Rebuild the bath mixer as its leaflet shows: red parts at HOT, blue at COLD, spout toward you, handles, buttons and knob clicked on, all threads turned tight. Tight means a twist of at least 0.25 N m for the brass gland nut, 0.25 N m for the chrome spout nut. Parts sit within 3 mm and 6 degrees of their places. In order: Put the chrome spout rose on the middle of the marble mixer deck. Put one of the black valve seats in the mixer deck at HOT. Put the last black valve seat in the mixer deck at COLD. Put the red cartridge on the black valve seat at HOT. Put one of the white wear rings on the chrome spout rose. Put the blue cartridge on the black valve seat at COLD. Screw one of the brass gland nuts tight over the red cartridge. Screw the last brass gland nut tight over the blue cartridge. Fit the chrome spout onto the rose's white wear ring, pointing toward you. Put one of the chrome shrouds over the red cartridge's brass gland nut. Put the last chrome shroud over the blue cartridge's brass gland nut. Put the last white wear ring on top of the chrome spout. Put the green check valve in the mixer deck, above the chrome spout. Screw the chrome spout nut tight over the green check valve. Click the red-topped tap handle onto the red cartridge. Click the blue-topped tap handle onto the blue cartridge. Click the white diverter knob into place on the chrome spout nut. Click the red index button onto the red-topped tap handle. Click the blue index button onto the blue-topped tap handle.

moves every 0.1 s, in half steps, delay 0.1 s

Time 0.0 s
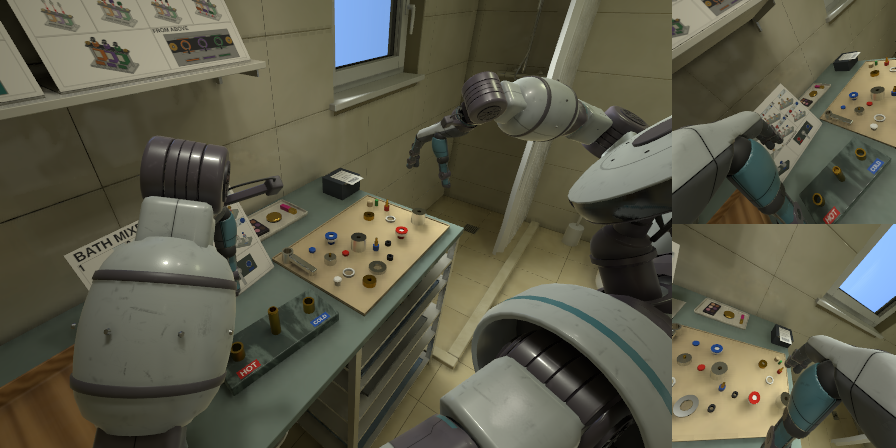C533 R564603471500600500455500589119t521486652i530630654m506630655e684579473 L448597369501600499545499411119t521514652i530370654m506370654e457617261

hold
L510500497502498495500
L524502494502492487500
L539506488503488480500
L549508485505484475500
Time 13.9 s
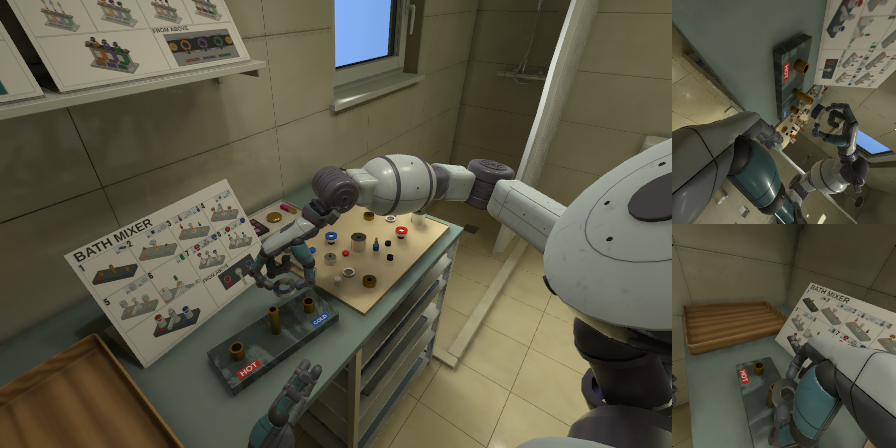C533 R466635390499594467400500503028t524525634i525592635m509555578e595606455 L485631335551447568502422437119t521514652i530370654m506370654e522705211

R472502474500498500500e465500489
R486516487e486508496
R495524496e497512499
R500520500
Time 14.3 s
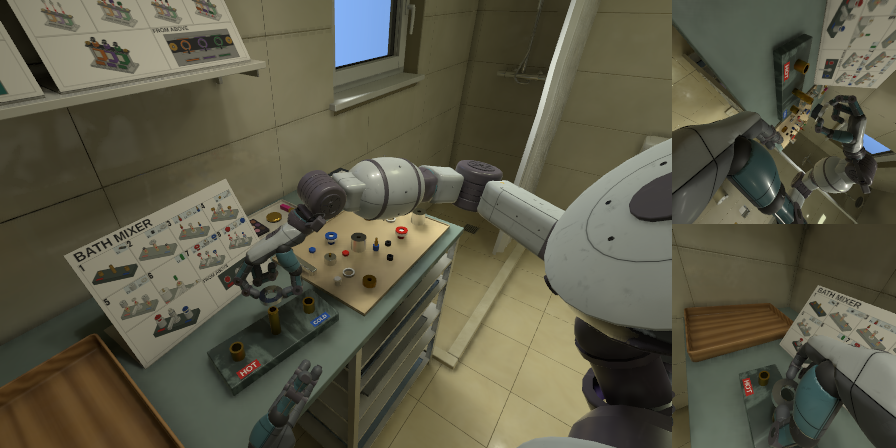C533 R462637386500594467400501502028t524525634i525592635m509555578e590606454 L485631335551447568502422437119t521514652i530370654m506370654e522705211

R500510500t501509497i500490497
hold
hold
hold
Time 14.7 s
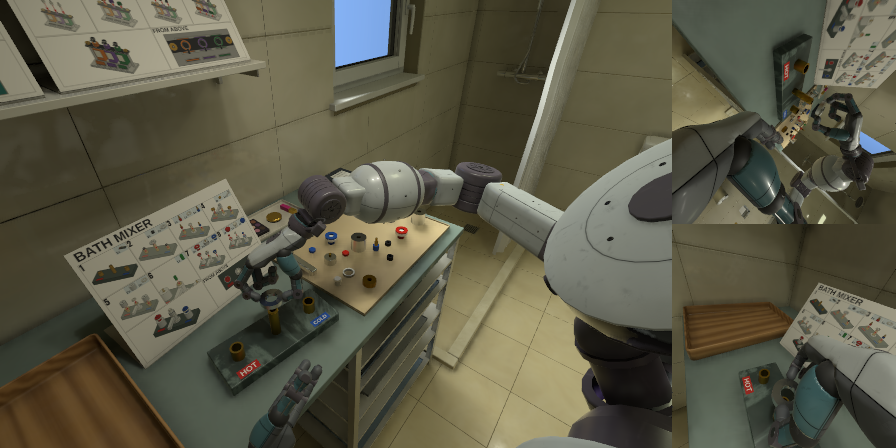C533 R462639386500594467400500502028t524525634i524592635m509555578e590607454 L485631335551447568502422437119t521514652i530370654m506370654e522705211

hold
R500510500499500503500
R500520500500500504500
R498532501501500506500
R498532501499500507500
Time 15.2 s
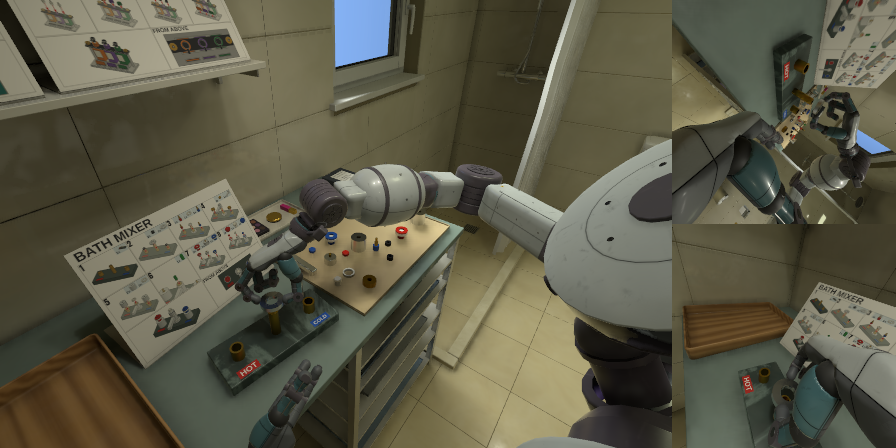C533 R462642386497594467400498502028t524525634i524592635m509555578e592610454 L485631335551447568502422437119t521514652i530370654m506370654e522705211

R499530498
R500526500
R499526498
R500532500e502508499
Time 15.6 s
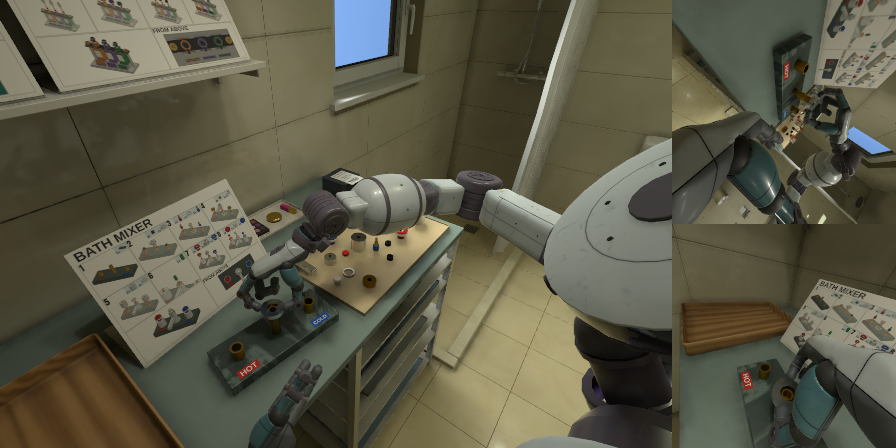C533 R462648386495594467400496502028t524525634i524592635m509555578e593614454 L485631335551447568502422437119t521514652i530370654m506370654e522705211

R500538500
R500538500
R500538500
R500536500
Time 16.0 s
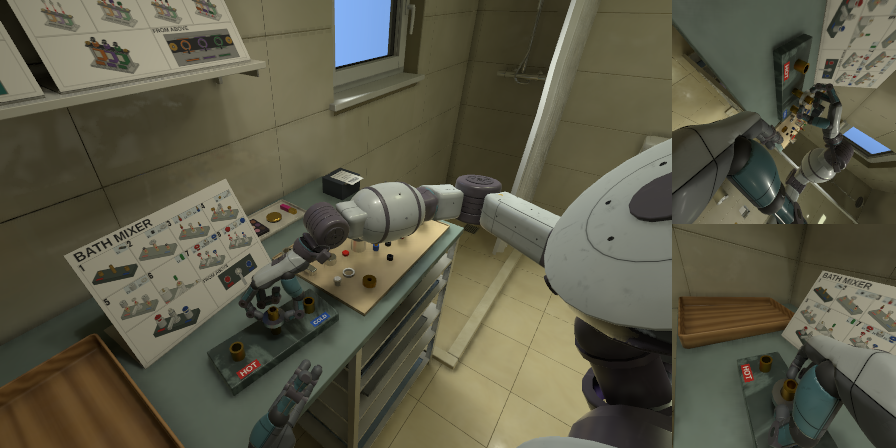C533 R462656386496594467400496502028t525525634i524592635m509555578e593617454 L485631335551447568502422437119t521514652i530370654m506370654e522705211

R500536500
R500536500
R500528500
R500522500
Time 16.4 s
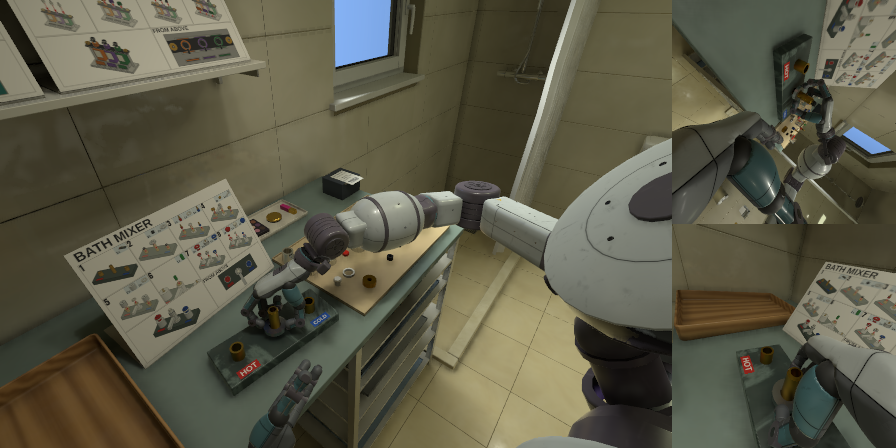C533 R462663386496594467400496502028t525525634i524592635m509555578e594621453 L485631335551447568502422437119t521514652i530370654m506370654e522705211

hold
R500504500
hold
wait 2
Rt500504499i501495499
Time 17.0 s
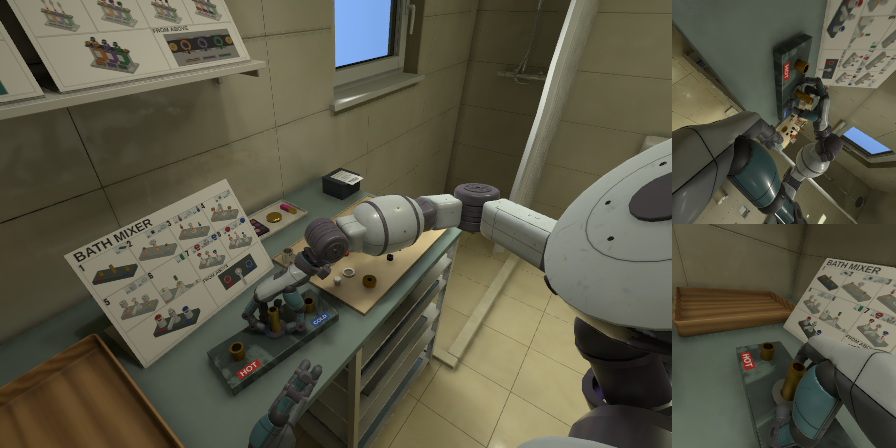C533 R462664386496594467400496502028t525525634i524592635m509555578e594622453 L485631335551447568502422437119t521514652i530370654m506370654e522705211

R500498500t499500500i500499500
R500496500t500499500i500501500
R500494500
R500486500t500498500i499502501e499484503
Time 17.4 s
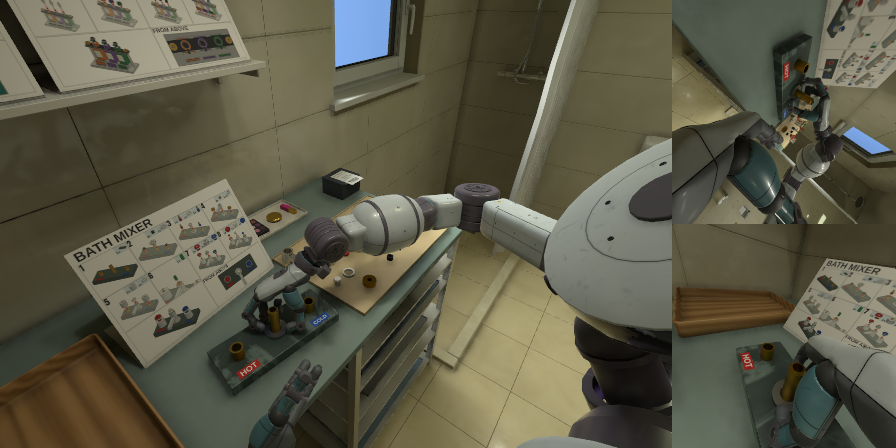C533 R462664386495594467400496502029t524524634i524592635m509555578e594622453 L485631335551447568502422437119t521514652i530370654m506370654e522705211

R500472500t498496505i499504505m500499505
R500444500t496494509i498503507m500500507
R504420503t498495508i499502506m500500507
R513404511504500498500i499502505m499500508e507446510
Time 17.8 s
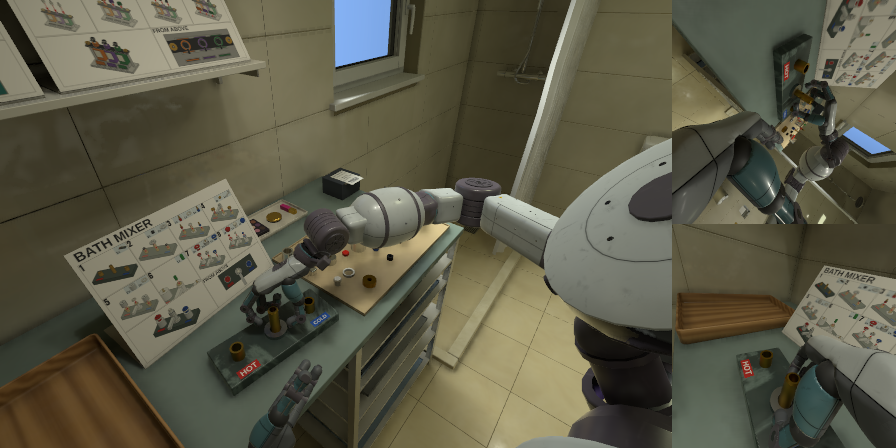C533 R462653386495594466400496502037t521518641i523596642m509555585e593616454 L485631335551447568502422437119t521514652i530370654m506370654e522705211

R528408523506500499500m499500507e523442513
R550432543508498498500m500499506
R569462561508498498500m500500503
R582492572508498498500
